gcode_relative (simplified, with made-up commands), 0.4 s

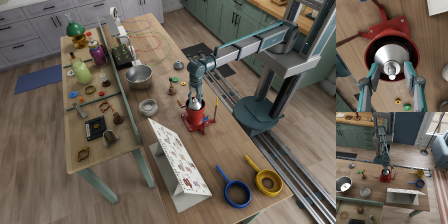R 801 206 203, 0 0 -100, 96 -26 0, 44. Camera 1167 917 1071, -16 -62 -77, -93 36 -9

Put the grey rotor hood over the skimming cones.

G91 G1 X-2.5 Y-12.9 Z47.0 A0.0 B0.0 C-1.5 S54.1
